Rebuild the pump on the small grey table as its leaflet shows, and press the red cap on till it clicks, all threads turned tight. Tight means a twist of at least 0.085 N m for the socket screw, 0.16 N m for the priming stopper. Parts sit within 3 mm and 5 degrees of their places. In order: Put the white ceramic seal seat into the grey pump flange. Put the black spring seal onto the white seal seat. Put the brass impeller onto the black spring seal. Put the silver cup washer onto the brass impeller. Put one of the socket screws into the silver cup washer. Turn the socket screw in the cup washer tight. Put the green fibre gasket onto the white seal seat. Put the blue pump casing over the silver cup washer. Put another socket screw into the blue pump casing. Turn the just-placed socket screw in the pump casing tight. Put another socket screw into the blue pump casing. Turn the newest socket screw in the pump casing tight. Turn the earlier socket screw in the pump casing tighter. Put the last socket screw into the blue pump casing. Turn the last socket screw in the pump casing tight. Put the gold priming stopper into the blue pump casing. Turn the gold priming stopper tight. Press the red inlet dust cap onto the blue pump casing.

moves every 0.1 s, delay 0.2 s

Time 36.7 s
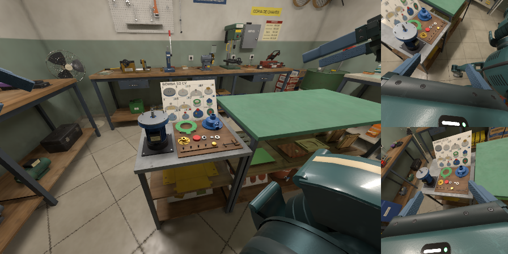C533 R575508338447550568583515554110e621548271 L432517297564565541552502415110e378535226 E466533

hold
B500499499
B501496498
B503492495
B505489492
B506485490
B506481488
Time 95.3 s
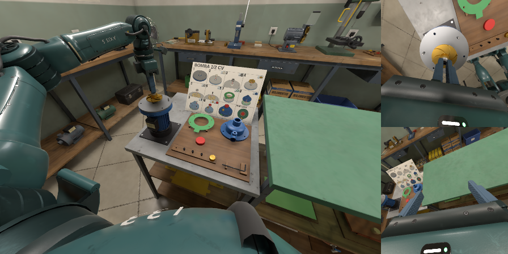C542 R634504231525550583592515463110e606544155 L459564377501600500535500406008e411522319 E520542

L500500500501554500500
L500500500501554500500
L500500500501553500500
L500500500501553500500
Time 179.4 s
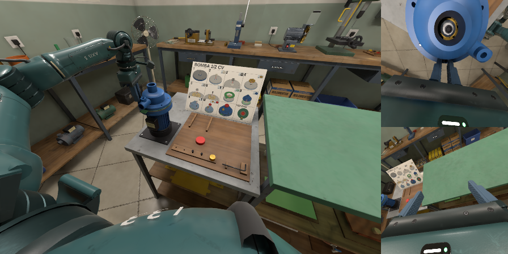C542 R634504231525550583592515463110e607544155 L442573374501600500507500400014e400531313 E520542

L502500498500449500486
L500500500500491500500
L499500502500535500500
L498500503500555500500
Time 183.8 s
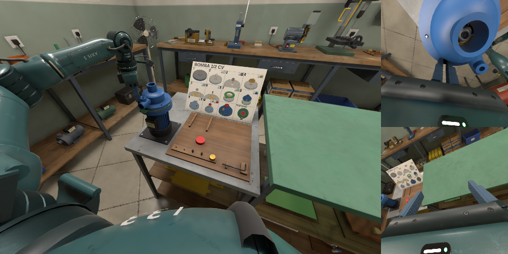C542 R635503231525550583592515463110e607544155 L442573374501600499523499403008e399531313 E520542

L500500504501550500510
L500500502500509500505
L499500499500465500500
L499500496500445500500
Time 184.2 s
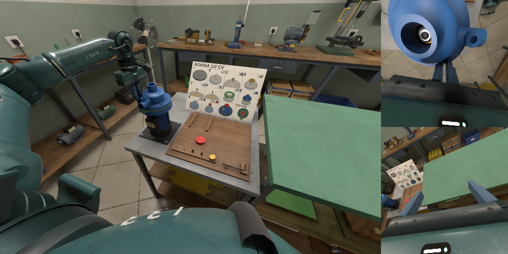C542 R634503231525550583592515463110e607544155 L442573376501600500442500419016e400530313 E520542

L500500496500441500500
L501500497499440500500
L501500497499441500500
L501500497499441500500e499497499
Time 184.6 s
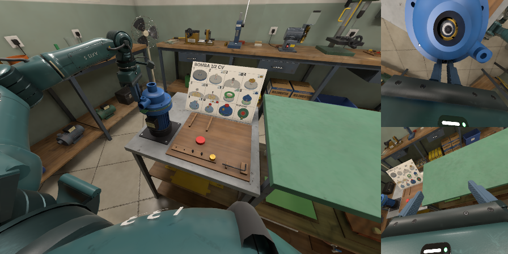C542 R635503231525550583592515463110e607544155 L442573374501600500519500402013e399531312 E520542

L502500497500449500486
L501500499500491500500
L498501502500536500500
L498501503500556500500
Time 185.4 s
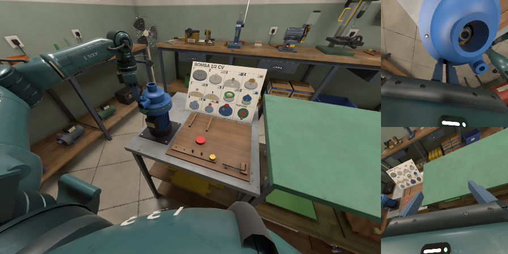C542 R634503231525550583592515463110e607544155 L442573374501600499523499403009e399531312 E520542

L501500504501551500510
L500500501500509500505
L499501498500464500500
L499501497500444500500
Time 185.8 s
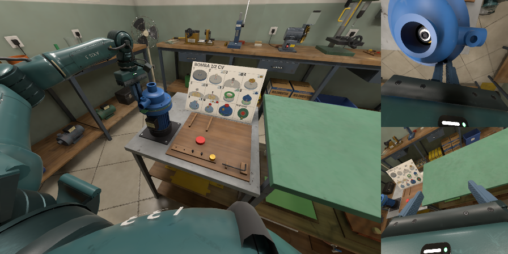C542 R635503231525550583592515463110e607544155 L442573376501600500441500419017e400531313 E520542

L500500497499441500500
L501500496499441500500e498497498
L501500496499441500500e498496498
L501499497500441501500
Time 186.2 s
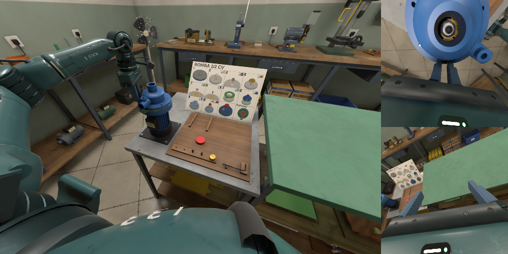C542 R634503231525550583592515463110e607544155 L442574374501600499519499402014e399531312 E520542

L502500498500449501486
L501500500500490500500
L498500502500535499500
L497500503500555500500
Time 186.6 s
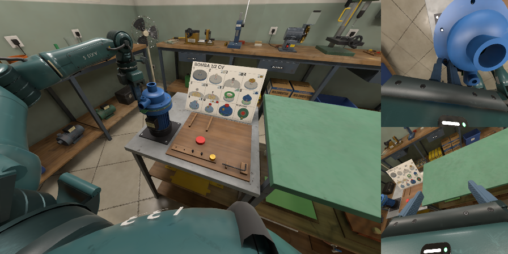C542 R634503231525550583592515463110e607544155 L443573373501600500580500441010e399530312 E520542

L498500504501559500500
L499500504501559500500e501497500
L499500504501559500500
L500500504501559500500
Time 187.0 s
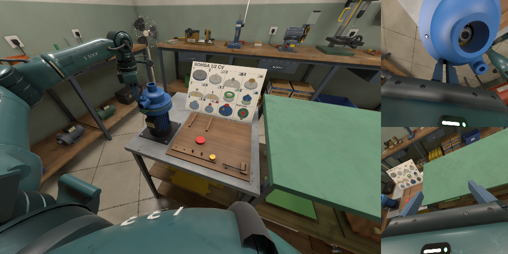C542 R635503231525550583592515463110e607544155 L442573374501600500512499401009e400530313 E520542

L500500504501550500510
L500500502500509500505
L500500498499465500500
L499500496500445500500
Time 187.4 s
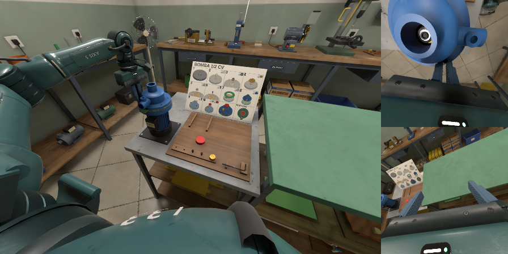C542 R635503231525550583592515463110e607544155 L442573376501600500442500419018e400531313 E520542

L499500496500442500500e496498497
L500500497499440500500e498497498
L501500497499440500500
L502500497500440501500
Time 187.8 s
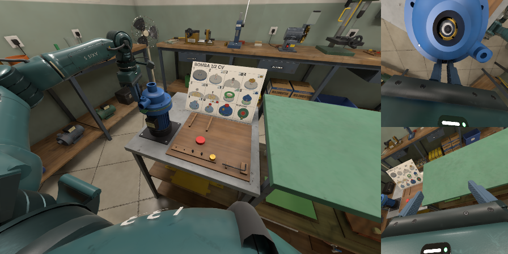C542 R635503231525550583592515463110e607544155 L442574374501600500507500400014e399531312 E520542

L502500498500449501486
L501500500500491500500
L499500502500536499500
L498500503500556499500e500498499
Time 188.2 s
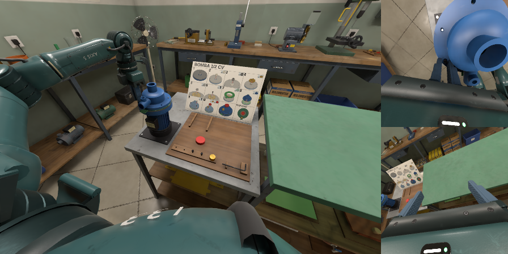C542 R634503231525550583592515463110e607544155 L442574373501600500581499441010e399531312 E520542

L498500504501559500500
L499500504501559500500
L499500504501558500500
L500500504501559500500
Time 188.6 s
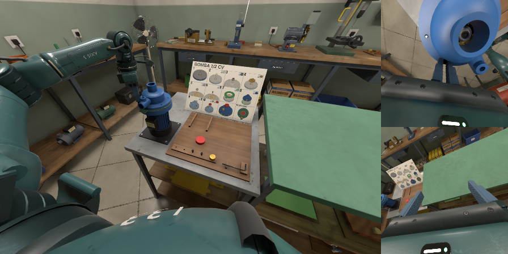C542 R634503231525550583592515463110e607543155 L442573374501600499513499401008e400530313 E520542

L501500504501551500510
L500500502500509500505
L499500499500465500500e498497498
L499500496500445500500
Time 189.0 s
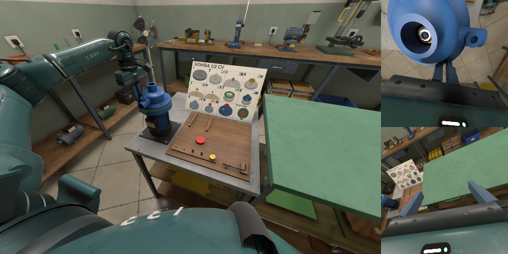C542 R635503231525550583592515463110e607543155 L442573376501600500442500419016e401531313 E520542

L499500496500442500500
L501500497499441500500
L501500497499441500500
L502500497499441501500e500497500
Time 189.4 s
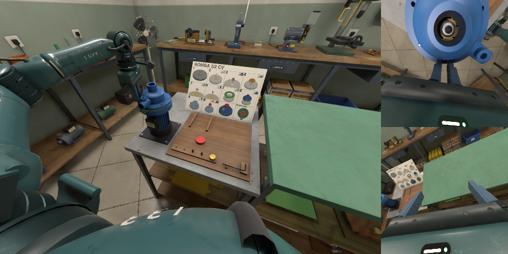C542 R634503231525550583592515463110e607544155 L442573374501600500519500402013e399531312 E520542

L502501497500450501486
L501500499500491500500
L498500502500535499500
L497500503500556500500
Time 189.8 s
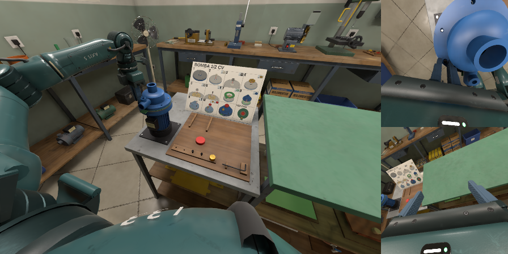C542 R635504231525550583592515463110e607544155 L443574373501600500581500441009e399531312 E520542

L498500503501559500500
L498500504501559500500
L499500504501559500500e502497501
L500500504501559500500
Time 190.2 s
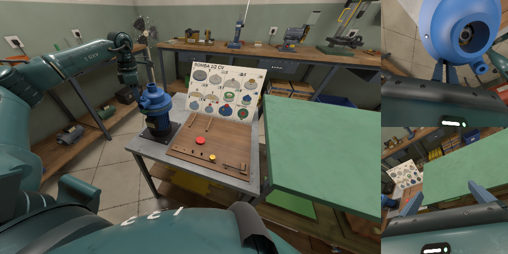C542 R634504231525550583592515463110e607544155 L442574374501600500512499401009e400532313 E520542

L501500504501555500500
L500500503500534500500
L500500502500512500500
hold
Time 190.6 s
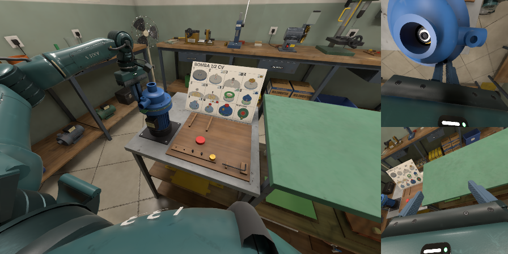C542 R634503231525550583592515463110e607544155 L442574375501600499436500424009e401531313 E520542

hold
L498500500500475500510
L498500499500449500505
L498501498500440500500
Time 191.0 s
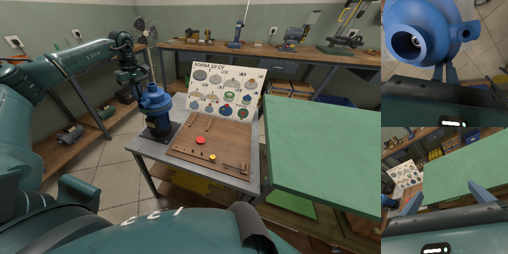C542 R634503231525550583592515463110e607544155 L442574375501600499432500427009e401531314 E520542

L500501496500441501500e497496497
L500500496499442501500
L501500497499440500500
L502501497499440500500
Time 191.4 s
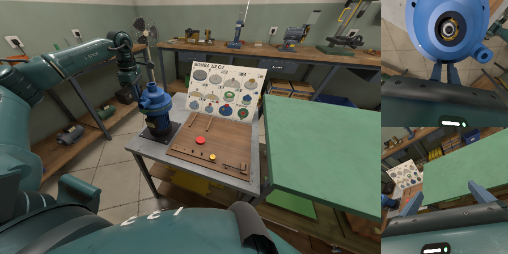C542 R635503231525550583592515463110e607544155 L442574374500600500518500402014e399530312 E520542

L502500497500449500486
L500500499500491500500
L498500502500535500500
L497500503500555500500
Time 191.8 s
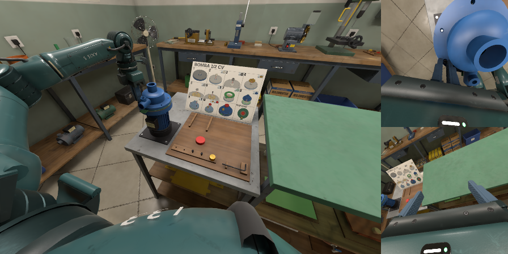C542 R634503231525550583592515463110e607544155 L442574373501600500581499441009e399531312 E520542

L498500503501559500500e502498502
L498500504501559500500
L499500504501559500500
L500500504501559500500
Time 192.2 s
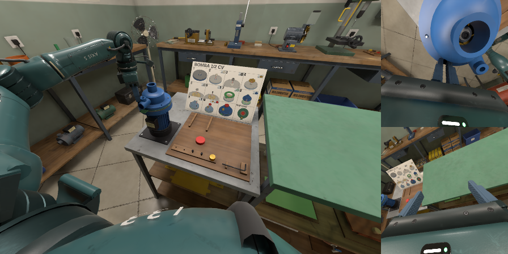C542 R634503231525550583592515463110e607544155 L442574374501600499524499403008e399531312 E520542

L500500504501551500510
L499500502500510500505
L500501499500464500500e499497499
L500501497500444500500
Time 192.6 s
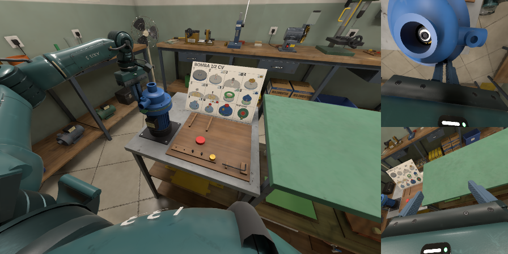C542 R635503231525550583592515463110e607544155 L442574375501600500441500419017e400531313 E520542

L499501496499441500500
L500501496499441500500
L500501496499441501500
L501501497499442501500
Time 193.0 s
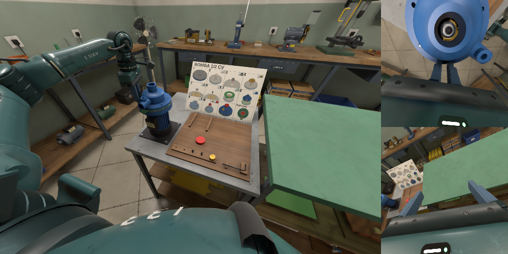C542 R634503231525550583592515463110e607544155 L442574374501600500519499402013e399531312 E520542

L501501498500449500486e499496499
L500501499500490500500
L498501501500535500500
L497501503500556500500
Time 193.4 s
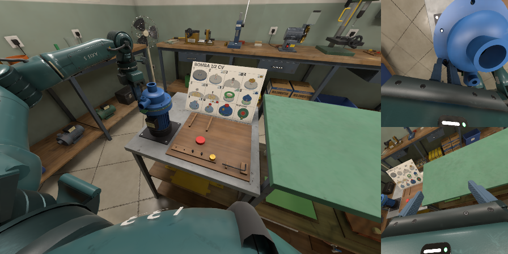C542 R634503231525550583592515463110e607544155 L442574373501600500581499441010e399530312 E520542

L498501504500559500500
L499501504501559500500
L500501504501560499500
L500500504500559500500
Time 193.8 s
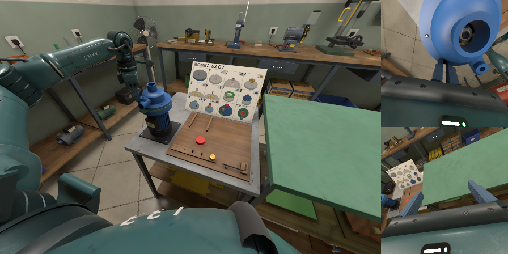C542 R635503231525550583592515463110e607544155 L442574374501600499513499401009e400531313 E520542

L501500504500550500510e504497503
L500501501500510500505
L499501499501465500500
L499501497500444500500
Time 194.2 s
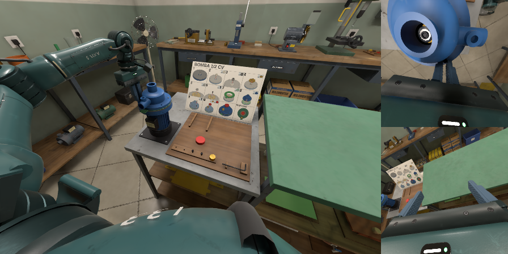C542 R635503231525550583592515463110e607544155 L442574376501600499442500419013e400531313 E520542

L499500496499441500500
L500501496499441500500
L501501497499441501500e498497497
L501501497499440501500
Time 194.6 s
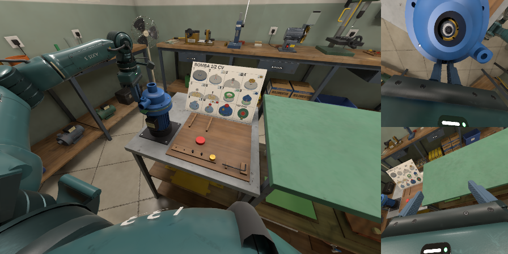C542 R634504231525550583592515463110e607544155 L442574374501600500519500402014e399531312 E520542

L502500498499449500486
L500501499500491500500
L498501501500535500500
L497501503500555500500
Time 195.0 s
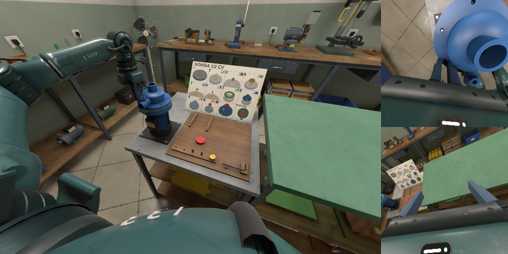C542 R634503231525550583592515463110e607544155 L443574373501600500580499440009e399530312 E520542

L498501503501559500500
L499501504501560500500e501497500
L499500504500559500500
L500500504500560500500
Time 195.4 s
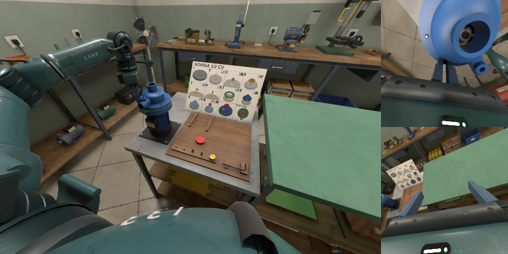C542 R634503231525550583592515463110e607544155 L442574374501600500524500403009e399531312 E520542

L500500504500551500510
L500501502500509500505
L500501499500464500500
L499501497500445500500
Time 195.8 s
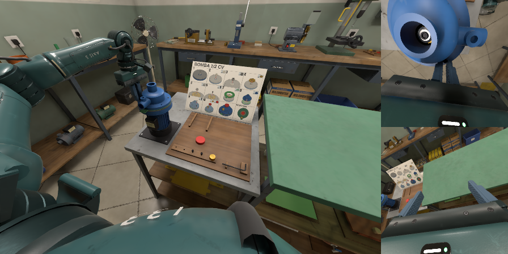C542 R635503231525550583592515463110e607543155 L442573375500600499442500419018e401530313 E520542

L499501496500441500500
L500501496499441500500e497496497
L501500497499441500500e498497498
L501501497499440501500
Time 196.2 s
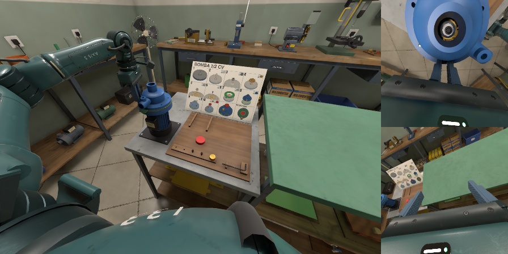C542 R634503231525550583592515463110e607543155 L442573374501600500508500400014e399531313 E520542

L502501498499450500486
L500501499500491500500
L498501501500535500500
L497501502500556500500
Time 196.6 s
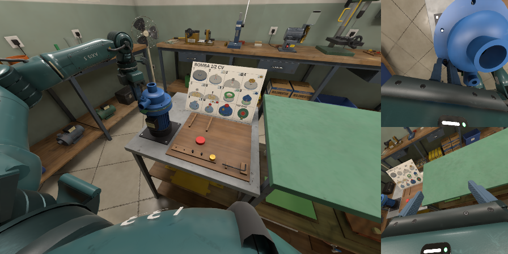C542 R634504231525550583592515463110e607544155 L443574373501600500581499441009e399531312 E520542

L497501503501560500500e501498501
L498501504501560500500
L499501504500560500500
L500500504500559500500
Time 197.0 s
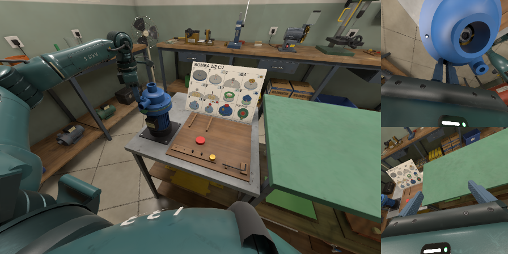C542 R635504231525550583592515463110e607544155 L442574374501600500513500401008e399531312 E520542

L500501504501551500510
L499501502501511500505
L499501499500466500500
L499500497499445500500e498496498
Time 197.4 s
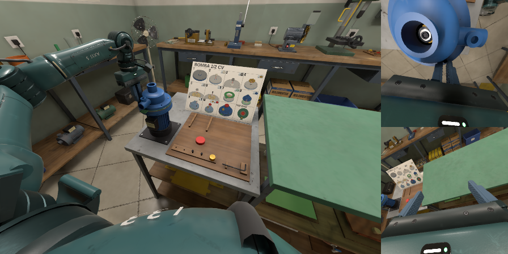C542 R634503231525550583592515463110e607544155 L442574375501600500442500419018e400531313 E520542

L500500496499440500500
L500501496500440500500
L501501497500441500500
L501500497499441500500
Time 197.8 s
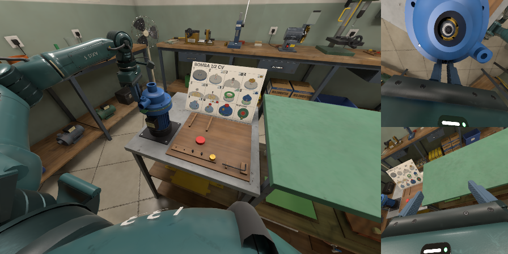C542 R634503231525550583592515463110e607544155 L442574374501600500508499400013e399530312 E520542

L502500498499449500486
L500501500500490500500
L499501502500535500500e500497499
L498501503500555500500
